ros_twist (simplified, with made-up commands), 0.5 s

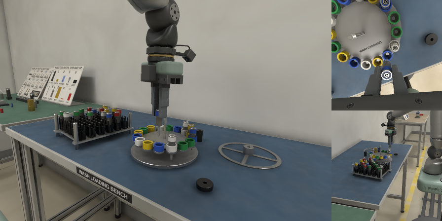R 412 -50 149, 0 1 -100, -32 -95 0, 18. Camera 63 -293 243, 82 53 -21, 55 -84 3

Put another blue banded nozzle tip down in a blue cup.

twist: {linear: {x: 0.000, y: -0.003, z: -0.020}, angular: {x: 0.00, y: -0.01, z: -0.03}}
gripper: {position: 0.000}
